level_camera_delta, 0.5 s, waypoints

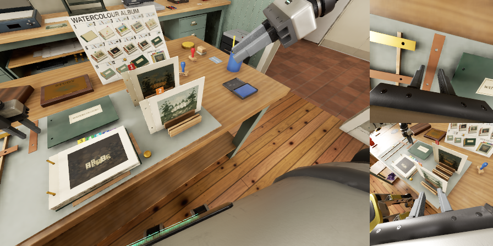R 130 145 328, -70 71 10, 14 -1 99, 30. L -570 402 270, 0 100 0, 84 0 54, 34. Base. Head -20 52. Camera 434, 0 79 62, 100 0 0

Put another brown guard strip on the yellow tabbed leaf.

R500500500 L500512501499501500500 B500500500
